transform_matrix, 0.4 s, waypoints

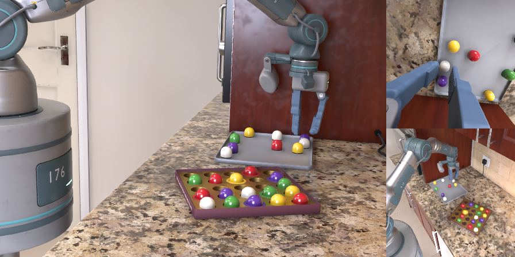R 628 378 50, -1 0 -100, -100 7 1, 27. Camera 727 -977 361, -26 94 -23, 96 27 2
matrix: -0.066 -0.998 -0.011 0.628 -0.998 0.066 0.001 0.378 0.000 0.011 -1.000 0.050; gripper: 0.027

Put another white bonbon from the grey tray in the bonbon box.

matrix: -0.066 -0.998 -0.011 0.631 -0.998 0.066 0.002 0.379 -0.001 0.011 -1.000 0.023
